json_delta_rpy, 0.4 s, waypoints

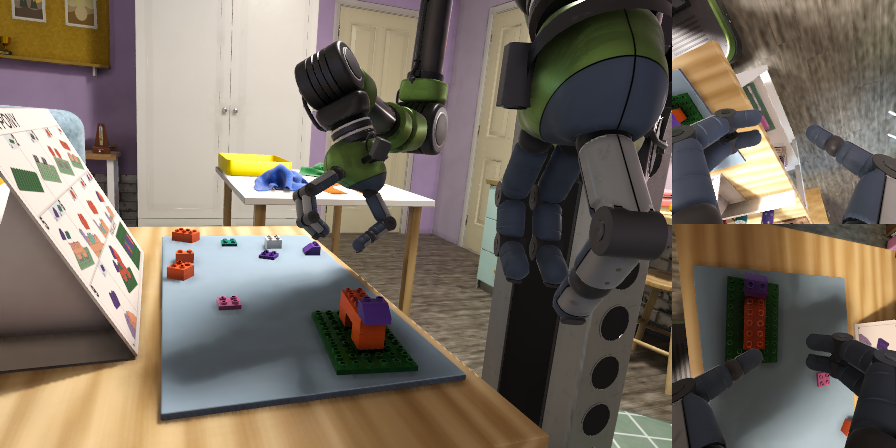R 403 106 124, 31 40 -86, 94 -1 34, 42, tips 0 -30 129, 12 30 130, -12 29 130. L 416 471 191, 1 1 -100, 43 90 1, 43, tips 0 31 129, 12 -30 131, -12 -30 130. Base. Camera 617 661 278, -35 -91 -21, -94 34 7

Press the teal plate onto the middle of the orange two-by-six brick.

{"right": {"position": {"x": 25.6, "y": -142.0, "z": -15.2}, "rotation": {"roll": -19.2, "pitch": -13.1, "yaw": 23.8}, "grip": 0.34, "thumb": {"thumb_x": 0.0, "thumb_y": -0.1, "thumb_z": -0.1}, "index": {"index_x": 0.0, "index_y": -0.1, "index_z": -0.2}, "middle": {"middle_x": 0.0, "middle_y": 0.1, "middle_z": -0.1}}, "left": {"position": {"x": 0.0, "y": 0.1, "z": 0.0}, "thumb": {"thumb_x": 0.0, "thumb_y": 0.1, "thumb_z": -0.1}, "index": {"index_x": 0.0, "index_y": -0.1, "index_z": -0.1}, "middle": {"middle_x": 0.0, "middle_y": -0.1, "middle_z": -0.1}}, "base": {"forward": -0.1, "left": -0.1, "turn_left": 0.0}}
